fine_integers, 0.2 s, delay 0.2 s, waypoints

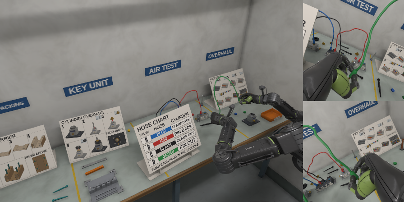R 538 -11 279, 50 68 -53, 81 -59 0, 1, tips 18 35 106, 18 57 107, 6 46 62, -10 44 55, -23 42 50. L 536 155 216, 41 -73 -54, -87 -49 -1, 1, tips 18 -35 106, 18 -58 107, 7 -45 62, -10 -43 56, -22 -42 50. Base. Camera -269 1052 1055, 77 -37 -52, -46 -89 -5
53829,-1106,27883,-21588,-11051,-11934,125,1801,3530,10570,1850,5742,10727,620,4569,6204,-1042,4364,5516,-2253,4211,5006,53615,15461,21638,20638,-12230,11418,144,1845,-3490,10575,1849,-5754,10711,668,-4514,6210,-1012,-4288,5557,-2201,-4198,5030,0,0,0

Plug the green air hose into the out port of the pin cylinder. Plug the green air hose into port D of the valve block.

53847,-1172,27815,-21533,-11124,-11899,0,1893,4432,10161,2047,4827,10128,621,4570,6266,-1049,4373,5577,-2227,4211,5075,53639,15471,21591,20603,-12266,11439,0,1920,-4294,10198,2024,-4965,10242,671,-4442,6263,-1024,-4310,5538,-2142,-4161,5067,2,-6,1
